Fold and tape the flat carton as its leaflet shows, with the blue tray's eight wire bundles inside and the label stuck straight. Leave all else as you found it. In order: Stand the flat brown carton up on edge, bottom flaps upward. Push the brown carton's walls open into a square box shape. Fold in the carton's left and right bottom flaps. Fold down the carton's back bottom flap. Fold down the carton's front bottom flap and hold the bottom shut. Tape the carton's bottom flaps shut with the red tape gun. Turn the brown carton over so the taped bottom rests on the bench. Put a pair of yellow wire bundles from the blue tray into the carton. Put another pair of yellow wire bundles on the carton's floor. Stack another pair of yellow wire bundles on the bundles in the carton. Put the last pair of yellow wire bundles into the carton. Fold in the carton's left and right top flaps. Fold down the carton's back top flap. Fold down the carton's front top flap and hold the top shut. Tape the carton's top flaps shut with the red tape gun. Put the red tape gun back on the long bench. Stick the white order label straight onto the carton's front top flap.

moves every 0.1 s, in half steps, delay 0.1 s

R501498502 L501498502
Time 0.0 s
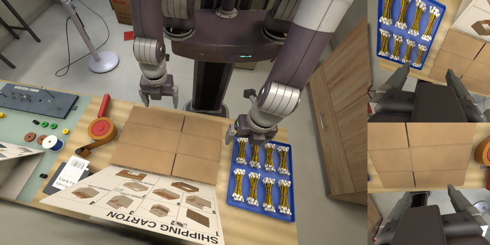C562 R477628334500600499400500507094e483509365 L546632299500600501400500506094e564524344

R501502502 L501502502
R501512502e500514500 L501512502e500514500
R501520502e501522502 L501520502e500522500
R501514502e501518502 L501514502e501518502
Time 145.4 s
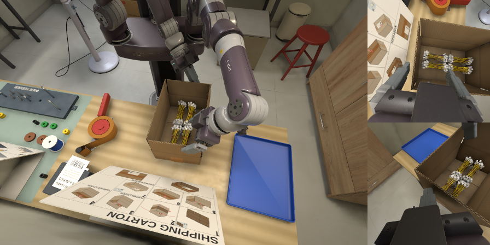C562 R511633362547566442423499437000e454535413 L502628303449585513524499597094e523577363

L525498496
L525498496
Re498500501 L525500496e515512490
R498498501 L515500499
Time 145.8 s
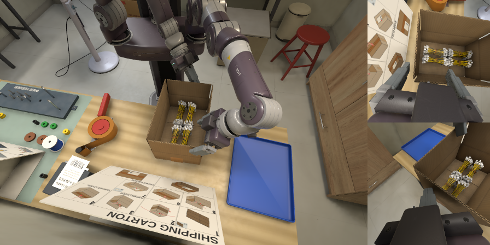C562 R511633362547566442423499437000e454535413 L508627301449585514525499597094e526582360

hold
hold
hold
R499498498500498500500
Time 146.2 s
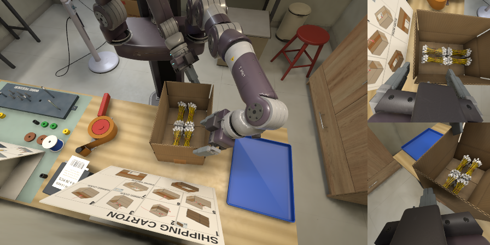C562 R510633362547566442423499437000e453535413 L510627301449585514525499597094e527582360

R499498494500496500500
R497498490500494500500
R495498491500494500500 L501500502
R495498491
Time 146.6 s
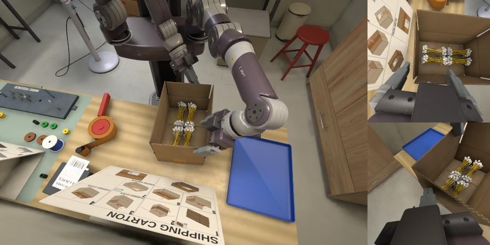C562 R510633360549566444425499434000e452535412 L510627301449585514525499597094e527582360

R497498490 L502500504
R497498490500502500500 L501500506
R497498490500504500500 L502500508
R497498490500504500500 L502498508
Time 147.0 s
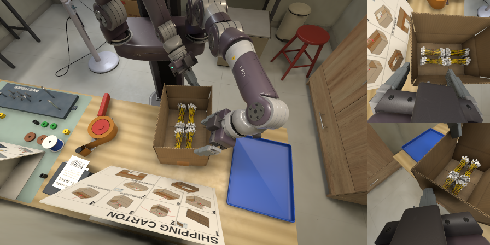C562 R510633358549567444425499434000e452536411 L511628302449585514525499597094e528581360

R496500488 L502498508
R496500488500504500500 L503498510
R497500490 L502498512
R497502490501504502500 L500498513
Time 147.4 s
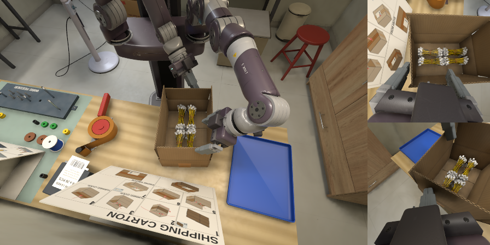C562 R510633355547567443423499436000e452536410 L512628303449585514525499597094e528579362

R497502490 L499500514
R497502490500502500500 L499502514
R497504490500504500500 L497502515
R495504491 L497502515
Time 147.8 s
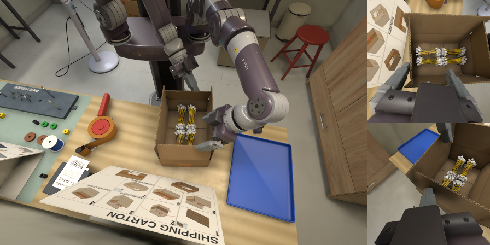C562 R509633353546568443422499437000e453536409 L512628305449585513525500597094e528575364

R495504491 L497502515
R495504491500504500500 L495502516
R494504494503504501500 L494502514
R494504494503504501500 L492502515
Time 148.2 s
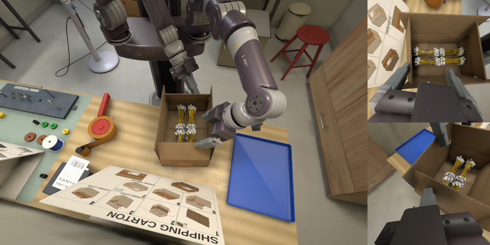C562 R509634352545568442421499438000e453537408 L512628308449585513525500597094e527572366

R494506492 L492502515
R495506491500504500500 L491502514
R494506494 L491502514
R494504494501504502500 L491502514
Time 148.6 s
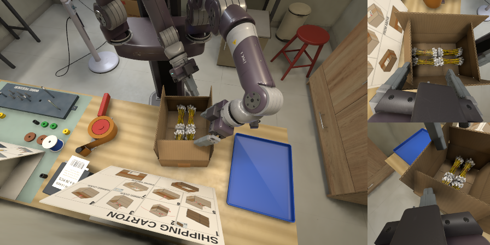C562 R509635350544568441420500440000e454538407 L511629310449585513525500597094e527569368

R494506494 L491504516
L491504514
R496504497
hold
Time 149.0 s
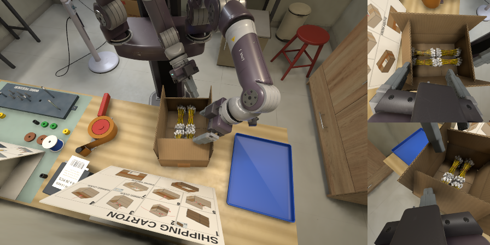C562 R509635349543569441420499441000e454538406 L510629312449585514525499597094e526567370

hold
R498502501500504500500 L486504507
R498502505500508500500 L479504511
R499502507500508500500 L475502513500498500500
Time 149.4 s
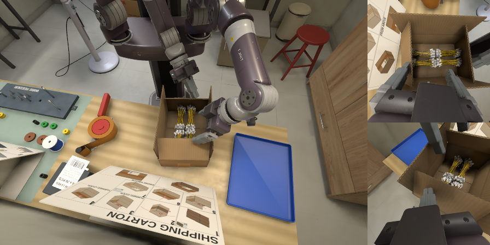C562 R509635349542568440418499442000e455538406 L509629312449585513525500597094e526567370

R499502507501506502500 L476500515
R499502507501506502500 L478498514
R501500506 L481496510503498501500
R499496507499496498500 L483490493501494497500
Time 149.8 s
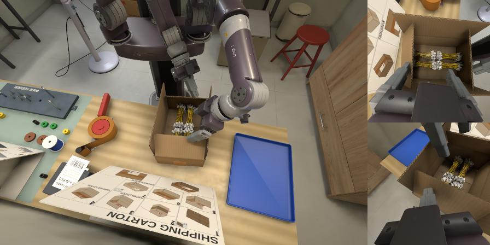C562 R509635350538569438416499446000e456538407 L505630314449585512523500597094e524564373

R497490506499488498500 L482482475499492494500
R497490506499490498500 L481486469501494497500
R499492507499494498500 L480492470501498502500
L480498479
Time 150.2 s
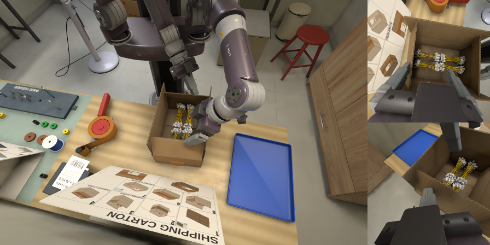C562 R509634352543568440419499441000e454537408 L502627309451586510519499598094e522565371

L478500489501500502500
L475498500
L475498504
L484498504
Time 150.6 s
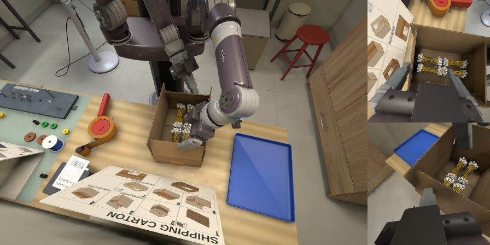C562 R509634352543568440419499441000e454537408 L497627306450586511519499598094e520568368

hold
hold
hold
hold
R498500501500498500500 L500498509499496498500
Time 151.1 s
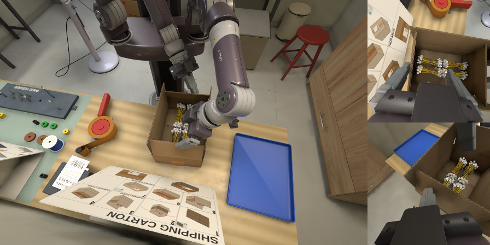C562 R509634352543568440419499441000e454537408 L496627307450586511519499598094e519568368

R499502498e501502497 L501498520498494496500e499484523
R497508490503502501500e507506487 L504502534497496495500
R497514481504506503500 L507510544499500494500
R496518480504510503500 L508518545501500493500
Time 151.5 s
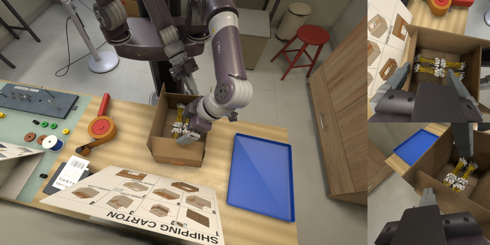C562 R509634350543568441419500441000e454537407 L497628312452587508516500599094e519564373

R495520482504510503500 L508524541501500493500
R494524485504510503500 L505528536500500491500
R495526487504510503500 L505532531500500491500
R495528491504510503500 L502534526500502491500
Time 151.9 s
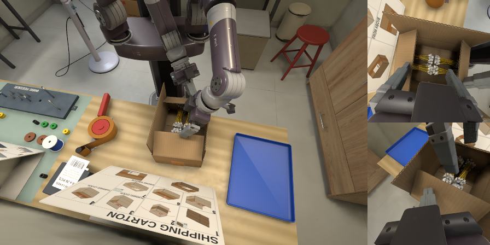C562 R508638346538570439415499447000e457539404 L498634320457590507515500599094e518559380

R495530496504510503500 L503534523502502490500
R496528500 L502534521502500492500
R496526502 L502536521501500493500
R497524504 L503536519
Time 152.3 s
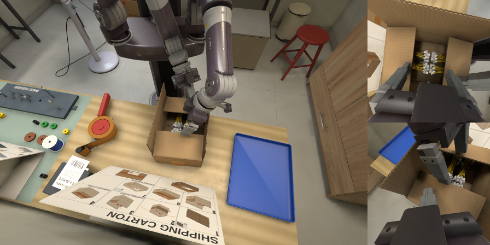C562 R508642345534571438413499451000e460542402 L499641324462592506516500599094e517558382

R497520506 L501536515
R498518505 L500524509
R497510504503500501500
R497504504
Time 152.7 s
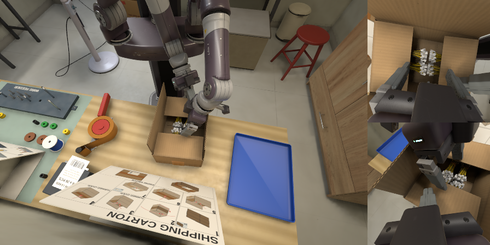C562 R508644345534571438413499451000e461544402 L499647326463593507516499599094e517560383

hold
R497498504
R486472503500490500500
R473444501500482500500
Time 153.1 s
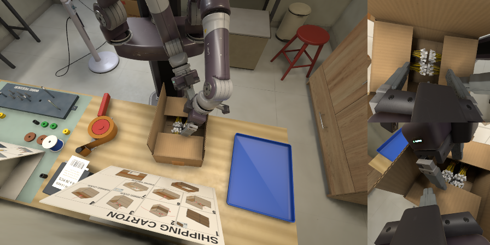C562 R508643345534571439413499450000e461544402 L499647326463593507516499599094e517560383

R469436501502478499500 L499500503
R470446503503476501500
R468452503501476502500
R470452503500478500500e442482524 Le499500498
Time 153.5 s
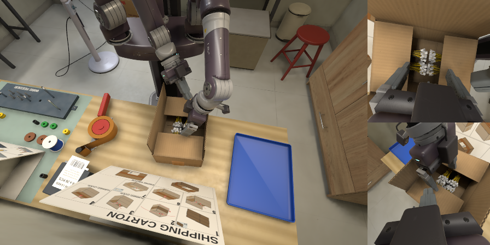C562 R501631345544571446423500436000e448535405 L499647326463593507516499599094e517560383

R468460499503478501500
R463470495504480503500
R465476494505480504500
R465478494505480504500
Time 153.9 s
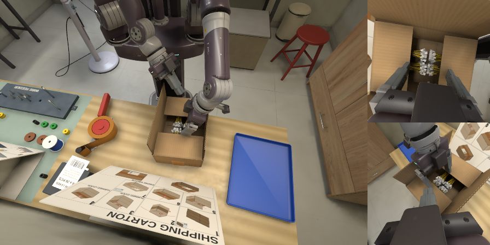C562 R493623344551572454434499425000e438530408 L499647326463593507516499599094e517560383

R463478495505480504500
R460476494505478504500
R439478478504468507500
R412480463505456509500
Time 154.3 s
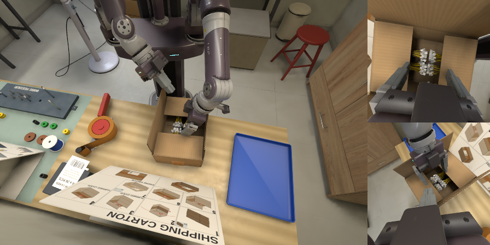C562 R485617341556575465447499415000e432526407 L499647326463593507516499599094e517559383

R401492450506454511500
R408508442504458507500
R448524441502466504500
R500536448500476500500
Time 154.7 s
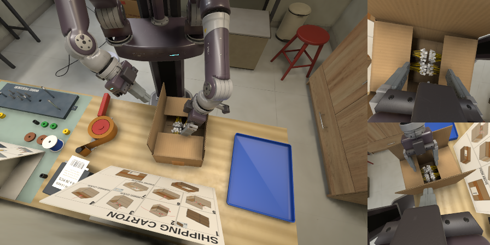C562 R465617330559579485477499403000e424530395 L499647326464593507516499599094e517559383

R531532465499486498500
R541518483
R542510494
R543508495499502503500
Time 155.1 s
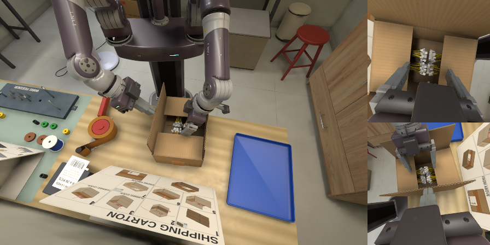C562 R471623323560579491486500401000e426538384 L499647326464593507516499599094e517559383

R543510495499500507500
R545518494500500509500
R540526495500500509500
R532534497502500508500
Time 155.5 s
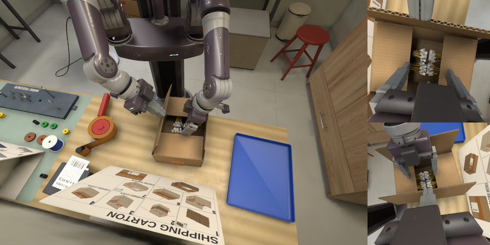C562 R480624321557582491485499401000e432540382 L499647327464593507516499599094e517559383

R520546499502500508500
R510556502502500508500
R504556503502500508500
R504544503502500508500
